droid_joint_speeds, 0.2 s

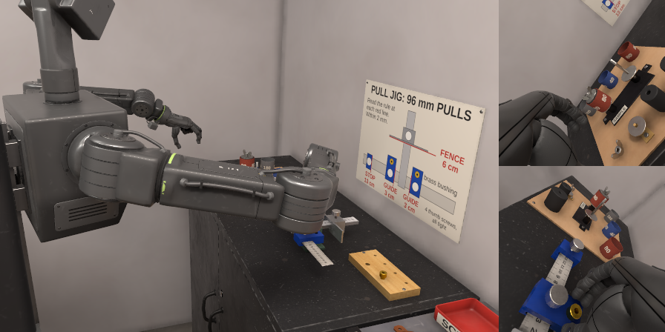R joints 77 39 -84 83 94 -52 -23, 586 -104 76, 0 0 -100, 46 89 0, 28, tips 13 18 105, 21 58 105, 5 58 105, -8 35 49, -19 34 45. L joints 99 90 -104 118 61 -37 18, 513 380 161, 32 12 -94, -90 36 -26, 53, tips 12 -6 104, 20 -72 105, 5 -72 106, -8 -34 56, -18 -33 50. Torso joints 769. Base. Camera -132 -866 561, 55 77 -33, 81 -58 2

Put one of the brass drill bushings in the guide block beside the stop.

[0.01, 0.00, 0.01, 0.00, 0.01, -0.01, 0.01, 0.63, 0.000, 0.010, 0.000, 0.000, 0.000, 0.000, 0.000, 0.008, -0.001, 0.000, -0.001, 0.009, 0.002, -0.001, 0.006, 0.00, 0.00, 0.00, 0.00, 0.00, 0.00, 0.00, 0.34, 0.000, 0.000, 0.000, 0.000, 0.000, 0.000, 0.000, 0.000, 0.000, 0.000, 0.000, 0.000, 0.000, 0.000, 0.000, 0.000, 0.000, 0.000, 0.00]
